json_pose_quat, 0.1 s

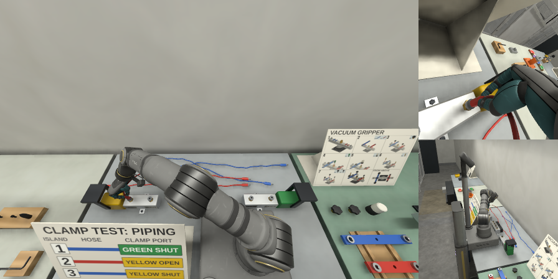R 230 509 107, -1 0 -100, -51 86 0, 0, tips 12 32 103, 14 48 105, 5 38 55. Base. Camera 17 157 701, 66 0 -75, -1 -100 0
{"arm": {"position": [0.230, 0.509, 0.107], "rotation": [0.007, 0.265, -0.964, 0.000], "gripper": 0.000, "thumb": [0.012, 0.032, 0.103], "index": [0.014, 0.048, 0.105], "middle": [0.005, 0.038, 0.055]}, "base": [0.000, 0.000, 0.000]}

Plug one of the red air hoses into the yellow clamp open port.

{"arm": {"position": [0.230, 0.509, 0.093], "rotation": [0.009, 0.265, -0.964, 0.004], "thumb": [0.019, 0.069, 0.079], "index": [0.022, 0.011, 0.079], "middle": [0.005, 0.038, 0.054]}}
